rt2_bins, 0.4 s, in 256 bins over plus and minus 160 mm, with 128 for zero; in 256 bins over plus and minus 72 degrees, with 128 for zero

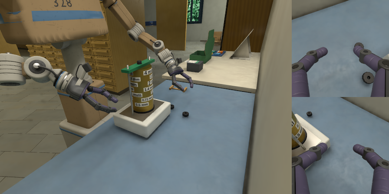R 376 -188 209, 69 44 -58, 53 -85 0, 46, tips 0 -32 146, 0 31 147. L 521 235 123, 69 -44 -57, -54 -84 0, 46, tips 0 32 146, 0 -31 146. Base. Camera 702 -548 461, -43 79 -44, 89 46 -6

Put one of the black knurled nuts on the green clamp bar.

0 128 128 128 128 128 128 162 128 128 128 128 128 128 128 128 128 128 128 128 161 128 128 128 128 128 128 132 159 106
